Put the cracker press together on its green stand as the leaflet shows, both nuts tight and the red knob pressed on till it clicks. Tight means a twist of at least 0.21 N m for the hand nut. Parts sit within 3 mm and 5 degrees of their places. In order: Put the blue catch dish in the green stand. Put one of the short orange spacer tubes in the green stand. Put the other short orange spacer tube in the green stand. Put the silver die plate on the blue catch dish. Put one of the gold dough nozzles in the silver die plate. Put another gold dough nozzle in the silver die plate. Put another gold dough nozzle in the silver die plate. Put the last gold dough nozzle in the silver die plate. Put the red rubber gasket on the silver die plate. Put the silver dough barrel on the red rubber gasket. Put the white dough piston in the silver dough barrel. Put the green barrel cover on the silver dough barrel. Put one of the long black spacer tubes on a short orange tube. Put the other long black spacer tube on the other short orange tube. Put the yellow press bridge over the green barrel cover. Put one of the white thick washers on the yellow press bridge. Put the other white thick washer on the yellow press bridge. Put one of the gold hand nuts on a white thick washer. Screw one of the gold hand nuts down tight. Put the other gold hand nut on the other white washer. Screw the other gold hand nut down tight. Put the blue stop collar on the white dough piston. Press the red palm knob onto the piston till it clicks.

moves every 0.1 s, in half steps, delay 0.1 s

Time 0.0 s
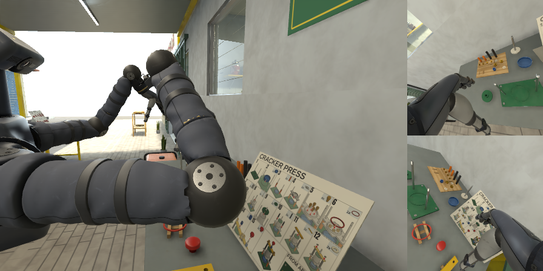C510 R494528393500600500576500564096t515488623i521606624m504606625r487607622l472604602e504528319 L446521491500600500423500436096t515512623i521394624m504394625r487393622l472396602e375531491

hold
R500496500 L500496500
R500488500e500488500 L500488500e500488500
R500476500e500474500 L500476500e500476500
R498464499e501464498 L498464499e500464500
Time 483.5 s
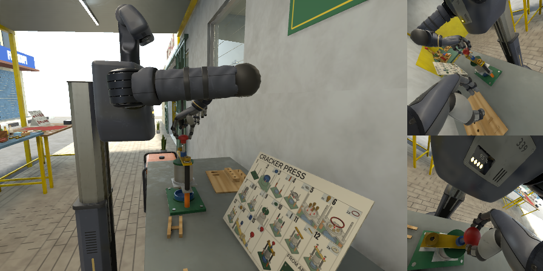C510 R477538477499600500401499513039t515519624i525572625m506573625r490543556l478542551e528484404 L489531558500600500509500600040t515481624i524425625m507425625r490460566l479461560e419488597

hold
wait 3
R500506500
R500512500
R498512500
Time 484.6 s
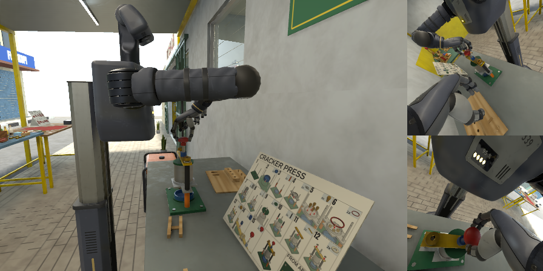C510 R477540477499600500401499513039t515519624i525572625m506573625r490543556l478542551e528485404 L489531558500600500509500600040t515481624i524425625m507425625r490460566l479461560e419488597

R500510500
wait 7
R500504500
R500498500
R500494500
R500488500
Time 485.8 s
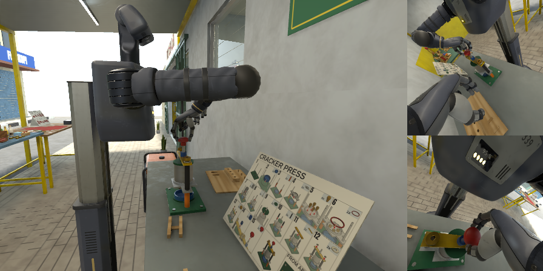C510 R477540477499600500401499513039t515519624i525572625m506573625r490543556l478542551e528485404 L489531558500600500509500600040t515481624i524425625m507425625r490460566l479461560e419488597

hold
hold
hold
hold
hold
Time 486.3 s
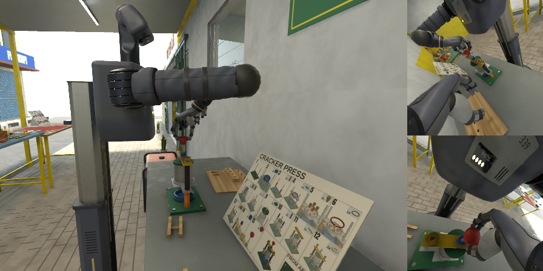C510 R477539477499600500401499513039t515519624i525572626m506573625r490543556l478542551e528485404 L489531558500600500509500600040t515481624i524425625m507425625r490460566l479461560e419488597

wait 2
R498502500
R500504500
R500506500
R500506500
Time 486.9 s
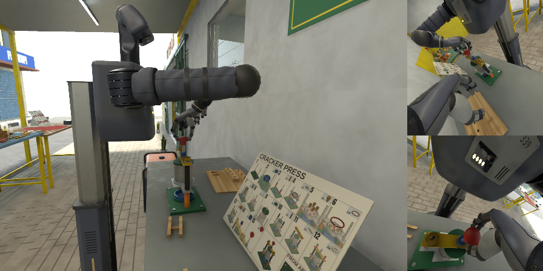C510 R477540477499600500401499513039t515519624i525572626m506573625r490543556l478542551e528485404 L489531558500600500509500600040t515481624i524425625m507425625r490460566l479461560e419488597

R498504500
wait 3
R500502500t501515497i498492498m500493498
R500500500t499500500i500499500m500499500
Rt500498500i500502500m500501500
Rt500498500i500503500m500503500
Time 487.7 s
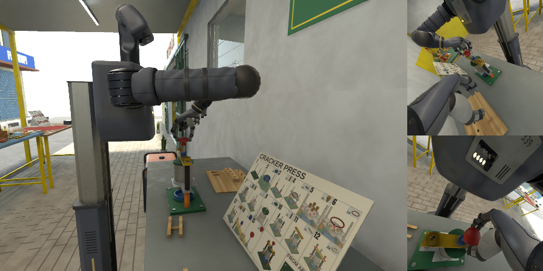C510 R477540477499600500401499513041t515517624i525573626m506574625r490543556l478542551e528485404 L489531558500600500509500600040t515481624i524425625m507425625r490460566l479461560e419488597

Rt500497500i500504500m500504500
Rt500494500i500508500m500508500r500499502l500499501
Rt500490500i500511500m500511500r500500504l501497503
Rt500493500i499509500m500508500r500499504l501498505
hold
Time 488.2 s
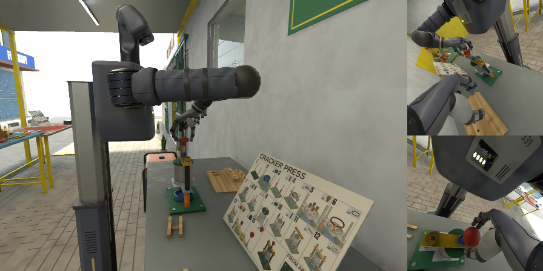C510 R477540477499600500401499513052t515513624i525579626m506580626r490543557l478541551e528485404 L489531558500600500509500600040t515481624i524425625m507425625r490460566l479461560e419488597

R500498500r500497504
R500488500r500498505l500501503
R500472496l500500503
R504454478
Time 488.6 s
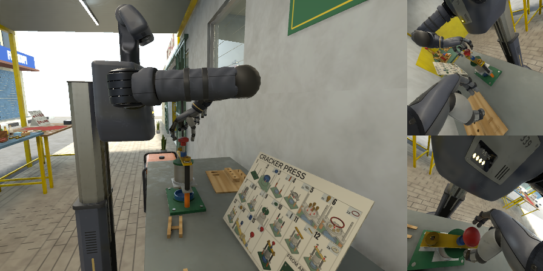C510 R477539477499600500401499513064t515507624i524586626m506586625r490540563l479539556e528485404 L489531558500600500509500600040t515481624i524425625m507425625r490460566l479461560e419488597

R508442459r500500501
R514442441r500500501l500500501
R519446428
R520454424
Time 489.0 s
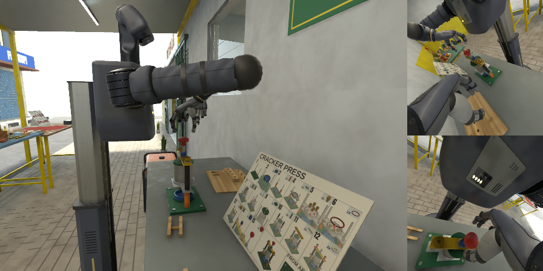C510 R479528470499600500401499513064t515507624i524586626m506586625r490540566l478539559e527479395 L489531558500600500509500600040t515481624i524425625m507425625r490460566l479461560e419488597

R517464429
R513482449
R507496471
R503502488
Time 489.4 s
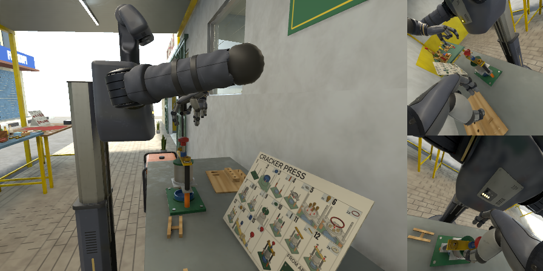C510 R483520455499600501401499513064t515507624i524586626m506586625r490540566l478539559e523477379 L489531557500600500509500600040t515481624i524425625m507425625r490460566l479461560e419488597

hold
hold
hold
R500500498
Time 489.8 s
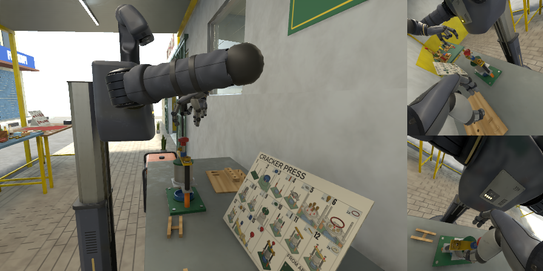C510 R483520453499600500401499513064t515507624i524586626m506586625r490540566l478539559e522478377 L489531558500600500509500600040t515481624i524425625m507425625r490460566l479461560e419488597

hold
hold
hold
hold
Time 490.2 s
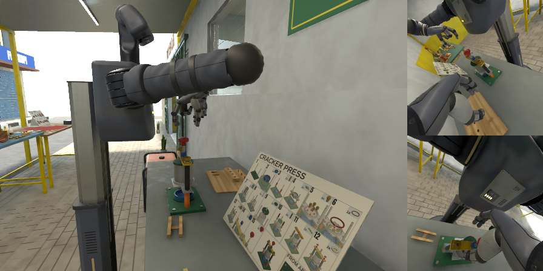C510 R483520453499600500401499513064t515507624i524586626m506586625r490540566l478539559e522478377 L489531558500600500509500600040t515481624i524425625m507425625r490460566l479461560e419488597

hold
hold
hold
hold
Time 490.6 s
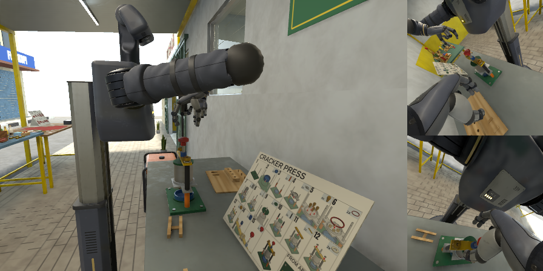C510 R483520453499600500401499513064t515507624i524586626m506586625r490540566l478539559e522478377 L489531558500600500509500600040t515481624i524425625m507425625r490460566l479461560e419488597

hold
hold
hold
hold
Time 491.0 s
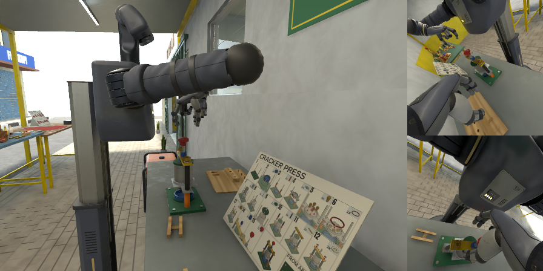C510 R483520453499600500401499513064t515507624i524586626m506586625r490540566l478539559e522478377 L489531558500600500509500600040t515481624i524425625m507425625r490460566l479461560e419488597

done
